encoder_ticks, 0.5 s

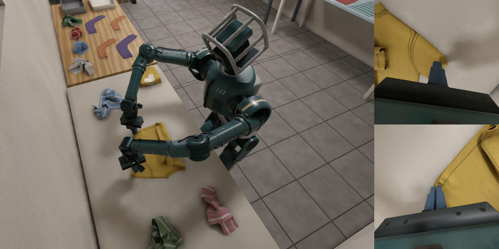R joints 106 23 -126 84 -71 64 0, 521 -137 880, 1 -1 -100, -79 62 -1, 2. L joints 98 13 -116 59 110 -73 -49, 590 105 897, 2 0 -100, 100 0 2, 0. Torso joints 369. Base. Camera 602 683 1879, -29 -57 -77, -90 44 1
3256,2312,619,3001,1240,2774,2042,2,3167,2198,730,2716,3294,1213,1491,0,369,0,0,2048

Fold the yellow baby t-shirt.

3256,2312,619,3001,1240,2774,2043,4,3141,2167,741,2633,3301,1194,1446,33,369,0,0,2048
